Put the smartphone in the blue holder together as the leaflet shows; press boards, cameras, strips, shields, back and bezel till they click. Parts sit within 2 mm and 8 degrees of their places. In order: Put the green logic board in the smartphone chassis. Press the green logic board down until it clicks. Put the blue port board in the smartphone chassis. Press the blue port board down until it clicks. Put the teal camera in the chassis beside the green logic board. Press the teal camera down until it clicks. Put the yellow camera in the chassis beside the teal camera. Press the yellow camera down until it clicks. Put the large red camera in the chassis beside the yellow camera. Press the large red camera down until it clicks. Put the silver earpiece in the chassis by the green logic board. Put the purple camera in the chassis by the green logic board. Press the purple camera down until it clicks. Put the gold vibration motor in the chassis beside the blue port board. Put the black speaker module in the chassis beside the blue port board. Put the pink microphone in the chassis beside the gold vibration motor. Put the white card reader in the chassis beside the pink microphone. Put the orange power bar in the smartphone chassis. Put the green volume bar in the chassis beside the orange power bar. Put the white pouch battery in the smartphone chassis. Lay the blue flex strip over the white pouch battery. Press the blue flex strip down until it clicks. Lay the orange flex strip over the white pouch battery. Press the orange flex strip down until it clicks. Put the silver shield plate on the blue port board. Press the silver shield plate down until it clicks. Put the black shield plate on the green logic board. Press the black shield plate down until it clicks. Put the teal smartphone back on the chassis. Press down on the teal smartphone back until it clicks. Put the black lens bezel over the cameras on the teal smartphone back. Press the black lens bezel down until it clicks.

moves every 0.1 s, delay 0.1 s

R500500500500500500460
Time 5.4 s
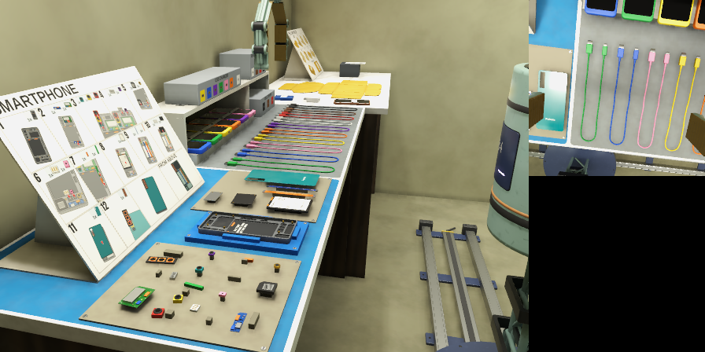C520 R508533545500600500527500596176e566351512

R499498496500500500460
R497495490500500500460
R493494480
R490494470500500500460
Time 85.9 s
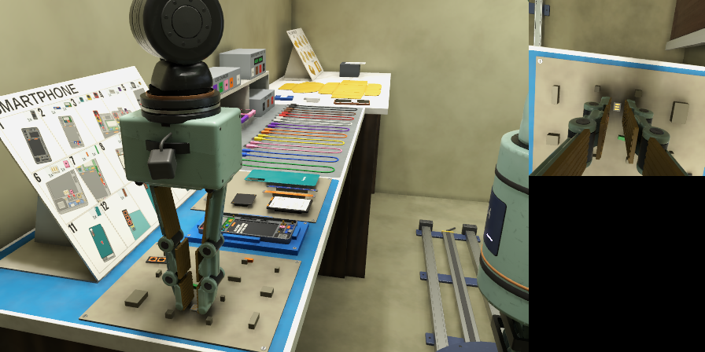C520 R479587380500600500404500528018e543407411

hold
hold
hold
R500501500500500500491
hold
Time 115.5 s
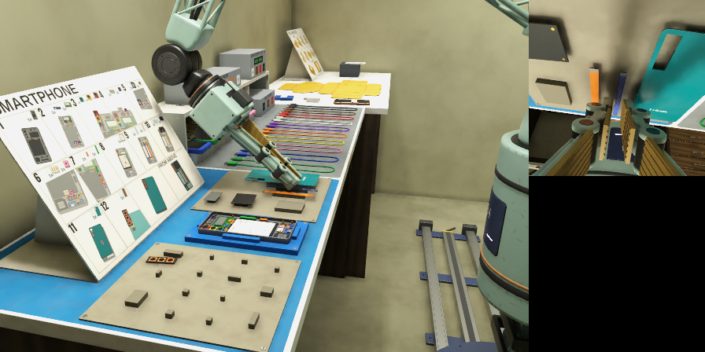C520 R516585483570569481526500596013e518426488

R501501500
hold
R502502499
R503503499500500500487
hold
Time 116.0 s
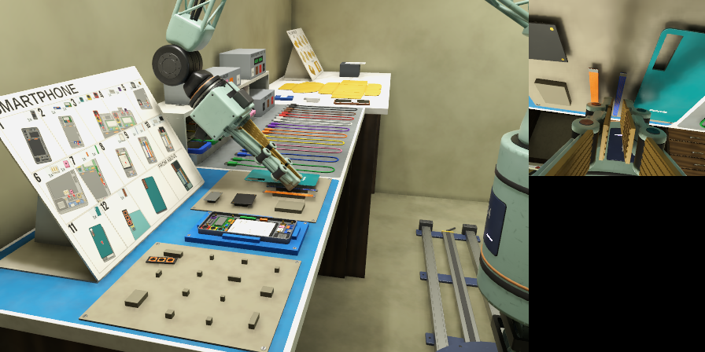C520 R516585483570569481526500596013e518426488

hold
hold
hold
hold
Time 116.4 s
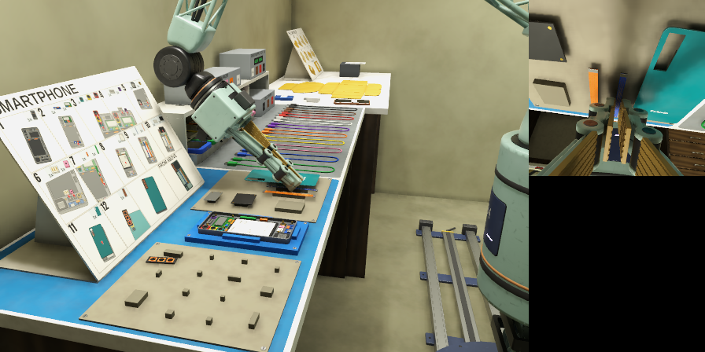C520 R517586483570569481526500596005e518426488

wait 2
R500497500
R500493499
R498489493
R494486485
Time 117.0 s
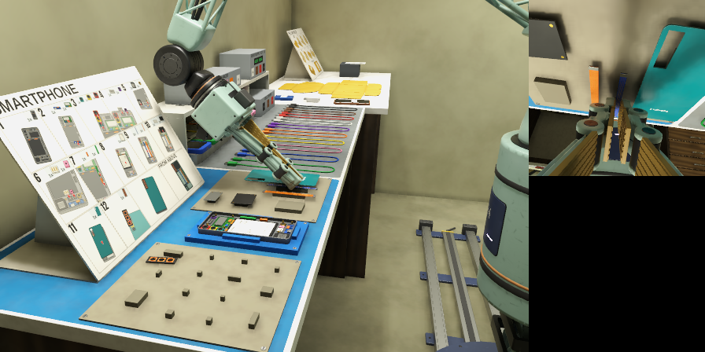C520 R517584483570569481526500596005e518425488

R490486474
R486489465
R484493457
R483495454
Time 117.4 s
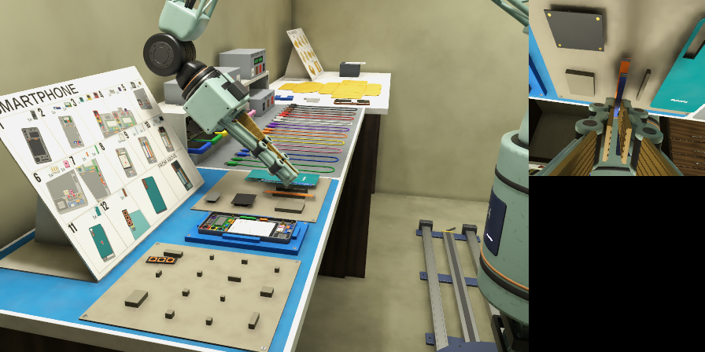C520 R513579473569570482526500597007e519422480

R483498453
R482499453
R483502455
R483503456
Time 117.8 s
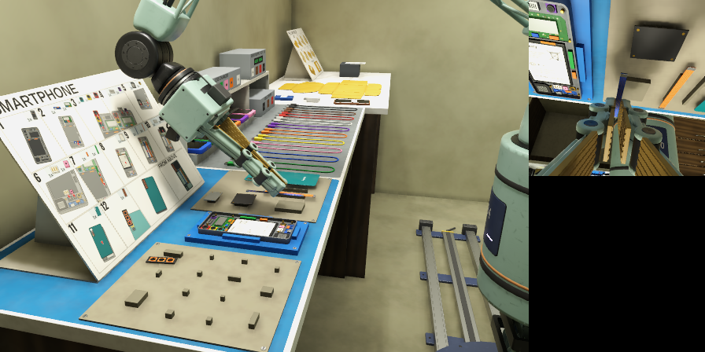C520 R506578454570569483525499597005e517424466

R485506461
R487507467
R491510476
R494510484
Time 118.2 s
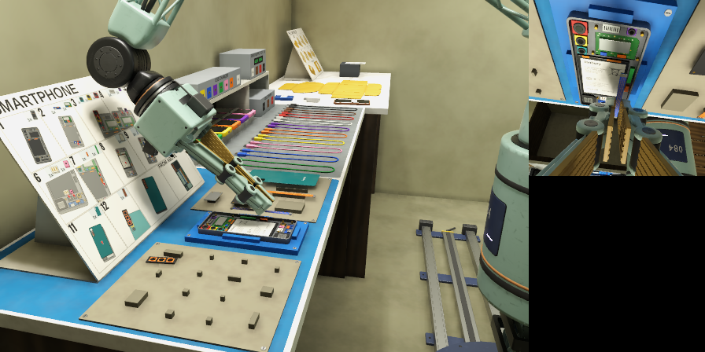C520 R500579437570569483525499597005e514429456

R497510492
R499506498
R499503501
hold
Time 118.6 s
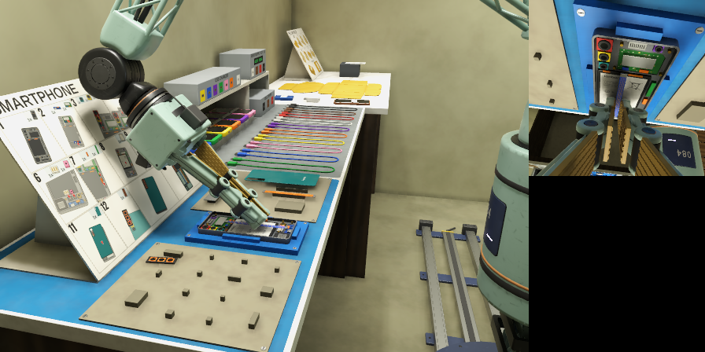C520 R498583433570569481526500597005e512432454

R500500500
hold
hold
hold
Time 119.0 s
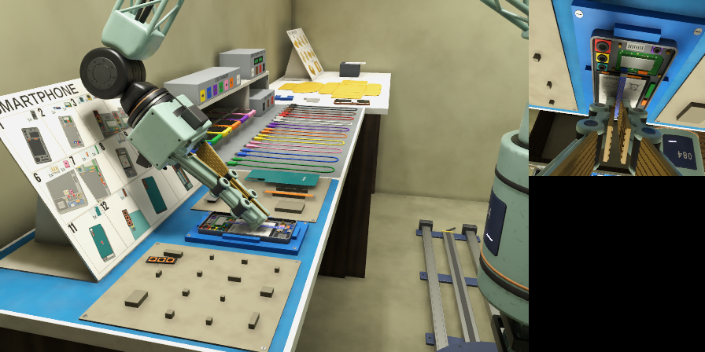C520 R498583433570569481526500596005e512432454

R500500500500500500510
R500500500500500500504
R500499500
R500497500
R500497500502500506490
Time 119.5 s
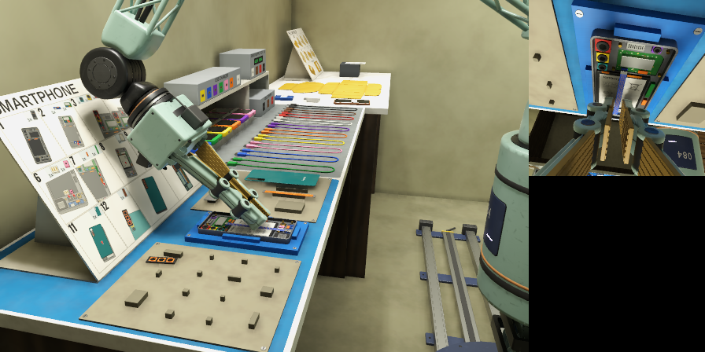C520 R498583433570569481526500596010e512432454

R500498500504500515500
R502498500506500523500
R501500500508500527500
R501500500508500528500
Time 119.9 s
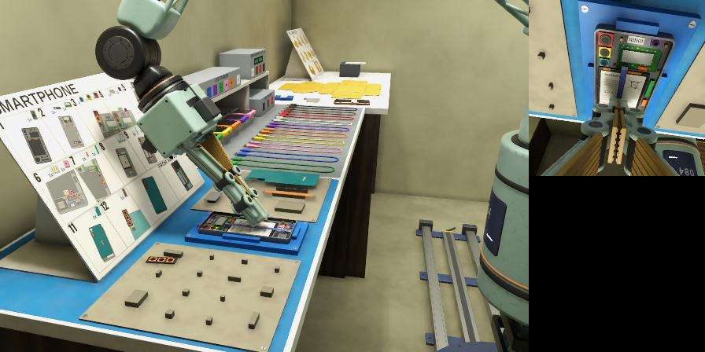C520 R498583433556581484526500596000e521419452

R500500500508500529500
R500501501508500529500
R500501500509500528500
R500501499507500522500
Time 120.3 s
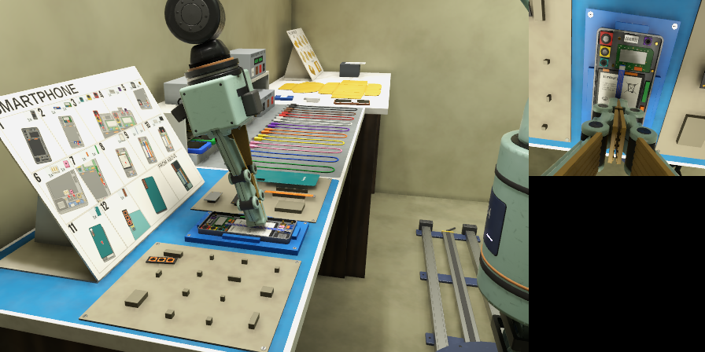C520 R498583433520598493527501596000e540399447

R500500498504499512500
hold
R500501500
R501503500
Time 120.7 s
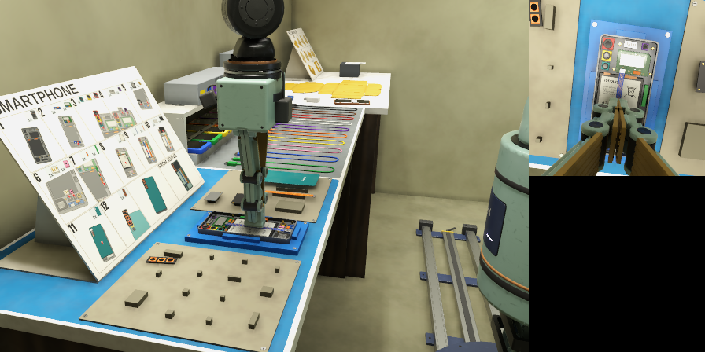C520 R498584433500600500526500597000e548392443

R500504500
R500505500
R500505500
R500506500
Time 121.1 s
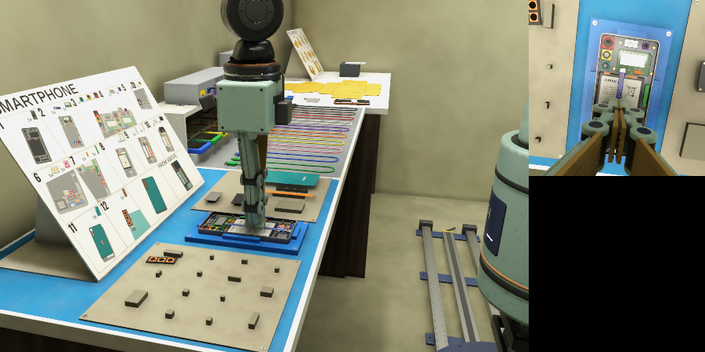C520 R499585432500600500526500597000e547393442

R500508500
R500508500
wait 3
R500502500
R501496502
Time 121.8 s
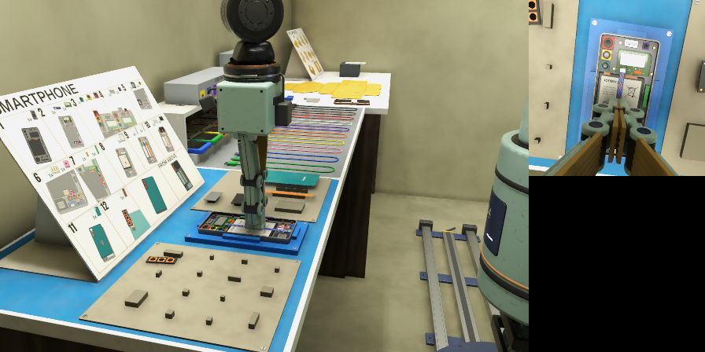C520 R499585432500600500526500597000e547393442

R504490511
R508485523500500500518
R513487536
R516493545
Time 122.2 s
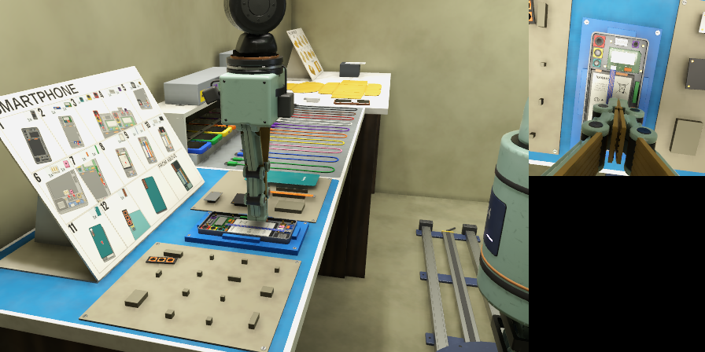C520 R500581437500600500526500597000e550390446

R519497550
R519500551
R518503548
R517506544
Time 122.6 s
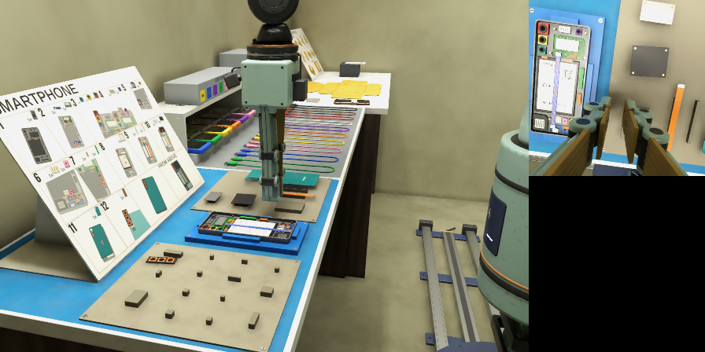C520 R508579457500600499526501597018e554386460

R514509537
R511511529
R506512519
R504511510
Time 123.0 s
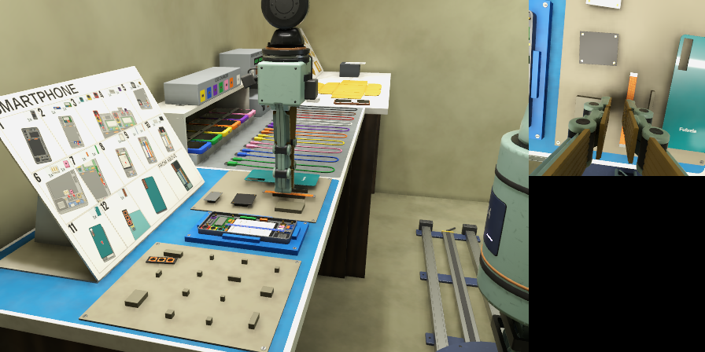C520 R513583473500600499526501597018e553387471

R502507504
R501503501501500500500
hold
hold
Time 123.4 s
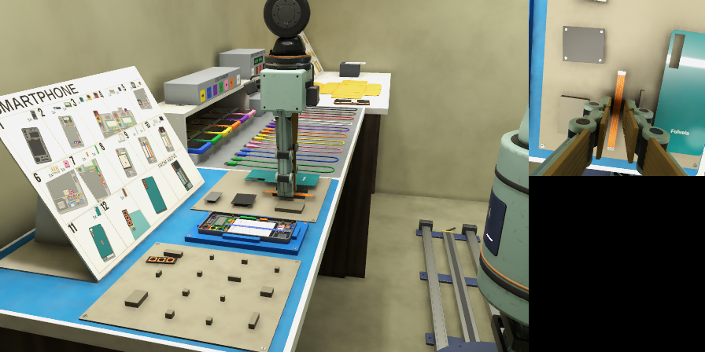C520 R515586476500600500526500597018e551389473

hold
hold
R500502500
hold
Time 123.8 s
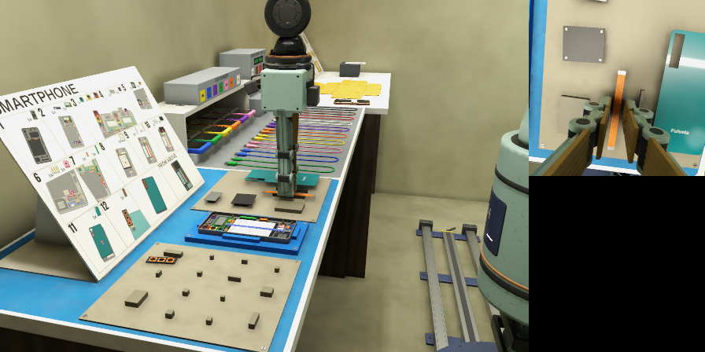C520 R515586475500600500526500597018e551389472

R500502500
R500501499
R500501500500500500490
R500500500
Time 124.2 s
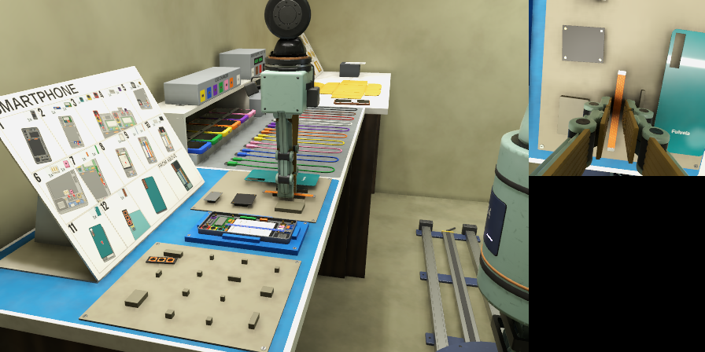C520 R515587475500600500526500597018e550389472

hold
hold
hold
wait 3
R500498500
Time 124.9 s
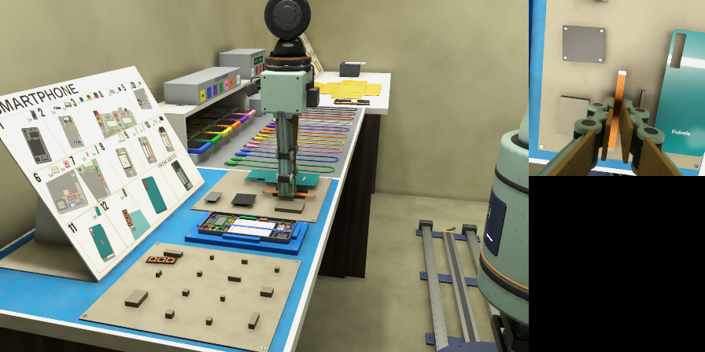C520 R515587475500600500526500597009e550389472

R499494499
R498489494
R495486487
R490486477
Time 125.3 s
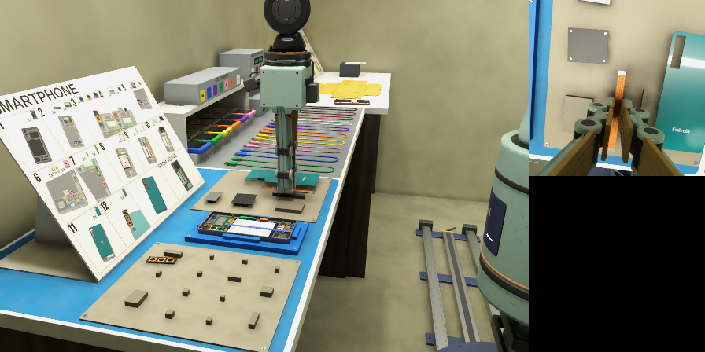C520 R514583474500600500526500597009e552388471

R486488468
R483492460
R483496457
R482499456
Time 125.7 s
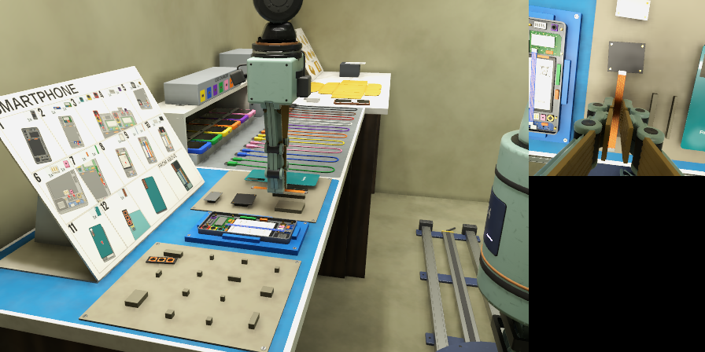C520 R508579460500600501526499596009e555386462

R483502458
R484504462
R487507469
R490510477
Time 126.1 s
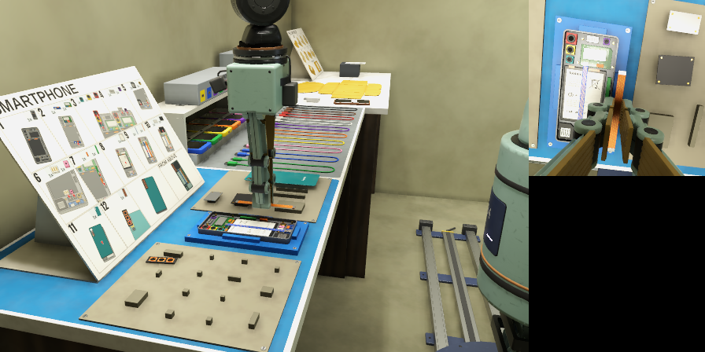C520 R501580443501600502526498596009e552388450

R494512485
R497509492
R499506498
hold
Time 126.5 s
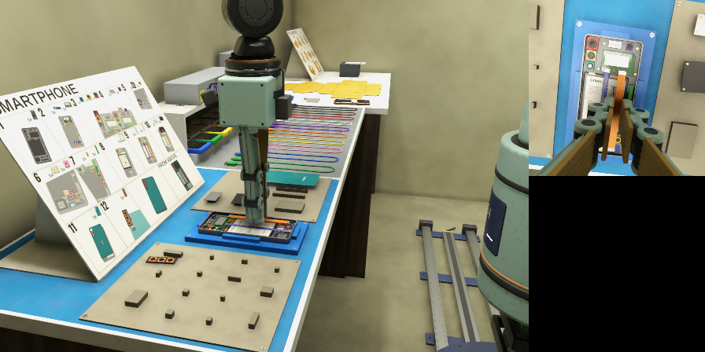C520 R499584437501600501526499597009e548392445

hold
hold
hold
hold
hold
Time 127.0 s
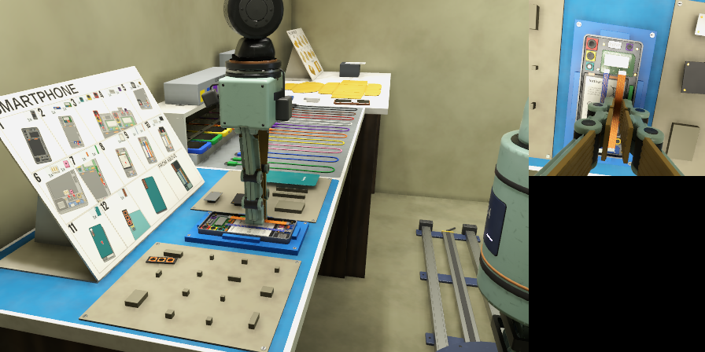C520 R499584438500600500526500597009e548392446

R499500501
hold
hold
R501500499
hold
